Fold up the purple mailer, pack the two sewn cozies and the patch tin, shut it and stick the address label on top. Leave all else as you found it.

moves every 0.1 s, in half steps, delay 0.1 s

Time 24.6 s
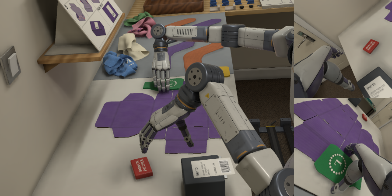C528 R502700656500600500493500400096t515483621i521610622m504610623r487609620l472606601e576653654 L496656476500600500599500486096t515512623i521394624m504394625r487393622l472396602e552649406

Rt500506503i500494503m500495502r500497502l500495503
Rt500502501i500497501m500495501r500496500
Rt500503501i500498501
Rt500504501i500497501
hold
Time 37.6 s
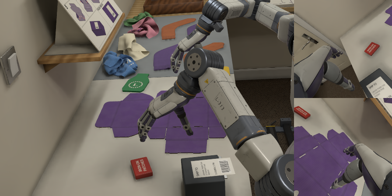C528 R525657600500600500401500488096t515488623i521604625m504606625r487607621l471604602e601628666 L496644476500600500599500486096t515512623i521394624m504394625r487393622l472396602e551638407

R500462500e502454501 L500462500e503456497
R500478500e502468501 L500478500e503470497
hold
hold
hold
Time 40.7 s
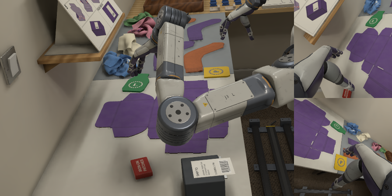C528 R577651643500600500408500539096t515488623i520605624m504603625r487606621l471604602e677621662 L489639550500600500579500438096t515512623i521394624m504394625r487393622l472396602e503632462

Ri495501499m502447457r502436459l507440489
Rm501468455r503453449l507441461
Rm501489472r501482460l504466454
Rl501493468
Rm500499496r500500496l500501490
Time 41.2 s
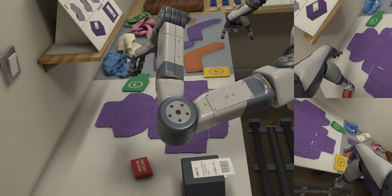C528 R577651643500600500408500539072t515488623i515606623m506544577r490539572l479537567e677621662 L490639550500600500579500438096t515512623i521394624m504394625r487393622l472396602e503632462

Rm500500498r501500498l501500498
Rr501500498l501500498
hold
Rr500500498
hold
Rl500501499
Rr500501499
hold
R499504497500502500500t500509501i500484501r500501499 L500504504500504500500t500491501i500509501m500509500r500510500l500507504
R495512490500504500500t500511502i500481498 L503514516500512500500t500492502i500504501m500502500r500506500l500504502
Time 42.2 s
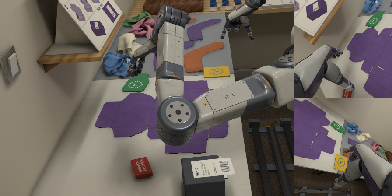C528 R577651643500600500408500540069t515490624i515603624m506544574r490540567l479539560e676621662 L490639550500600500578500438096t515510624i521396625m504395625r488395622l472397603e503632462

R489524479500508500500t500513501i500484495 L506526530500524500500t500497501m500502500r500502500l500501501
R483536470498514499500t500510497i501486483 L508540546500534500500t500497500i500502500m500501500r500503500l500503501
R481544465499518497500t500510492i501489485 L509548555502542501500t500482502i500511502m500507500r500504500
R480546463499518497500t500511486i500497492 L512552560502544501500t500499500i500502500m500502500r500502500
R481548461498518499500t501510485i501498497 L512552560502546501500t500501500i500500499m500501500r500502500
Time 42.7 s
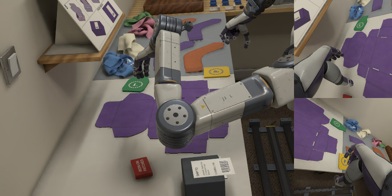C528 R574660636501600499413501550037t515509618i516577608m506544574r490540566l479539560e667623664 L491649561500600500557500418076t515495626i521406627m504402625r488402622l473406607e502637467

R481546461500518500500t500507494i500498499 L512550558501546498500t500488500i500507500m500504500
R481548461500518500500t500508502i502489496m500500498r500500498l500500498 L510550557501546498500t500501500i500501500m500501500
R480546463499518497500t500502498i500499500m501500500r499500500l500499500 L510550557502544501500t500484500i500508501m500506500
R480546463499518497500t500506497i501495499m500500499r500500499l500500499 L512552558502544501500t500510498i500495499m499500500
R481546461498518499500t500499494i499505501m500500501r500500501l500500501e434516501 L512550558502544501500m500501500
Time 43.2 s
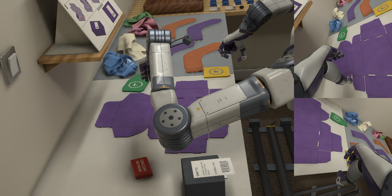C528 R569672627502600498422502563025t516519609i517573607m507544574r490540566l479539559e652628665 L494662576500600500521500402068t515490626i521410626m504406625r488404622l473407608e501645476

R481548461500518500500t500499497 L512550558502546501500m500498500
R481546461500518500500 L510550559502546501500
R480546463499516497500 L510550559502544501500
R480546463499516497500 L510550557502544501500
R482546463499518497500 L512550558502544501500
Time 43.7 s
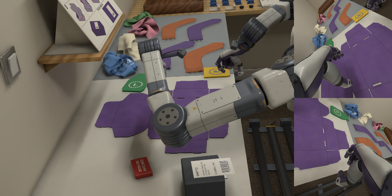C528 R564683617502600497432504574027t516518606i516576607m506544574r490540566l479539559e635634663 L497674591500600501482501402083t515502624i521404625m504404625r488404622l473407608e501651490

R483546461498518499500 L512550558500546500500
R481546461498518499500 L512550558500546500500
R480548463500518500500 L510550557502546501500
R481544465500516500500 L511548555502542501500
R485536471500514500500 L509538544502534501500
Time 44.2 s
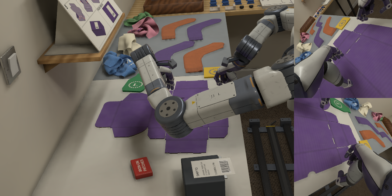C528 R560694608502600496444505582027t516518606i516576607m506544574r490540566l479539559e622642658 L499686604501600501449502414083t515502624i521404625m504404625r488404622l473407608e503655505

R490524477498510499500e470516482 L507526533500524500500
R495512490 L503514516500512500500
L500504504
hold
hold
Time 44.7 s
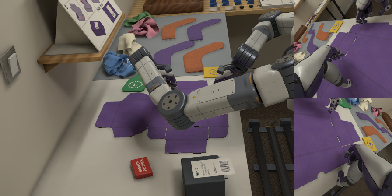C528 R558698605502600495448505586027t516518606i516576607m506544574r490540566l479539559e616646654 L501690609501600501437502422083t515502624i521404625m504404625r488404622l473407608e506655516

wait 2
Ri504493504
hold
Ri504488495
Ri503487494
Ri502488494
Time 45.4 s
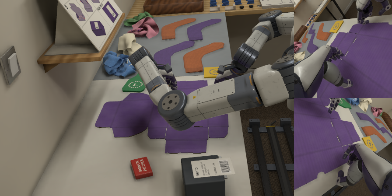C528 R558698605502600495448505585022t516518606i521566607m506544574r490540566l479539559e616646654 L501690609501600501437502422083t515502624i521404625m504404625r488404622l473407608e506655516

Ri501489493
Ri499490492
Ri499491492
Ri499492491
Ri499492491
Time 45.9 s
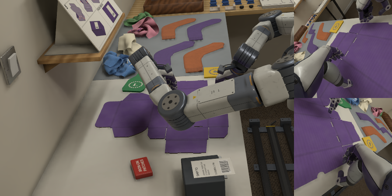C528 R558698605502600495448505585014t516518606i521550597m506544574r490540566l479539559e616646654 L501690609501600501437502422083t515502624i521404625m504404625r488404622l473407608e506655516

Ri499493492
Ri499493494
Ri499494494
Ri499494494 L500516500
Ri500494494 L503542499
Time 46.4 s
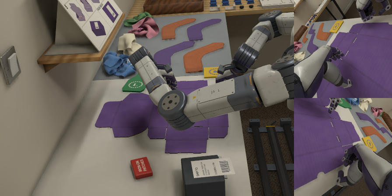C528 R558698605502600495448505585008t516518606i520538584m506544574r490540566l479539559e616646654 L501690609501600501437502422083t515502624i521404625m504404625r488404622l473407608e506655516

Ri500495495 L503558499e506518496
L503554499
L500542500
L500538500
L499536497
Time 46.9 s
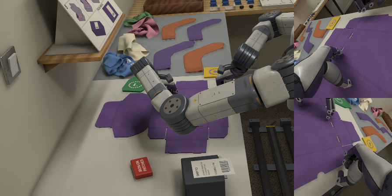C528 R558698605502600495448505585005t516518606i520533578m506544574r490540566l479539559e616646654 L501700609501600502437502422084t515504624i521404625m504404625r488404622l473407608e508659515

L497536497
Lt500497501
R495502502501500498500 L496536494499502497500
Lt499496501
Lt499495501m500498501
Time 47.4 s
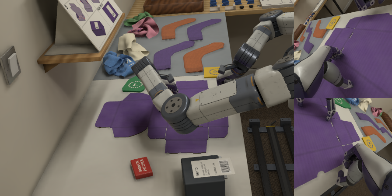C528 R559698604502600495448505585005t516518606i520533578m506544574r490540566l479539559e616646654 L501700610500600502437501422085t516505624i521404625m504405624r488404622l473407608e508659516

R495506502
R495522502 Lt498495501m500497502
R497540501 Lt498494501
R497542501
R495532502
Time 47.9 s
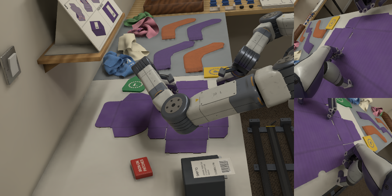C528 R559702604503600496448505586005t516518606i520533578m506544574r490540566l479539559e616649654 L501700609500600502437501422084t516504624i521404625m504404625r488404622l473407608e508659515

R488518504
R481508506 Lt498494500
R476502506
R478502507
R481502506 Lt497493501
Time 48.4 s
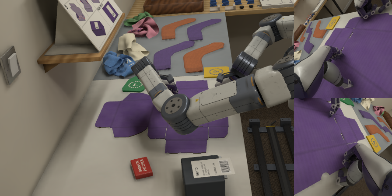C528 R556705604503600496448505585006t515517606i520533578m506544574r490540566l479539559e615650653 L501700609500600502437502422084t516503624i521404625m504404625r488404622l473407608e508659515

R481502506
R483500506
R485498507
R487496506
R490492505e495488502 Lt498492501m501498501
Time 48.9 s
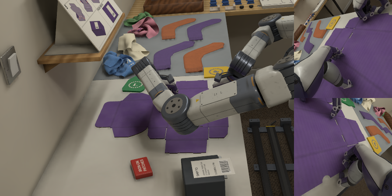C528 R555705605503600496448505585008t512516608i520533578m506544574r490540566l479539559e615650653 L501700609500600502437502422084t515503624i521404625m503404625r488404622l473406608e508659515

R497494503
R503498503
R508504501
R510508502
R508512501
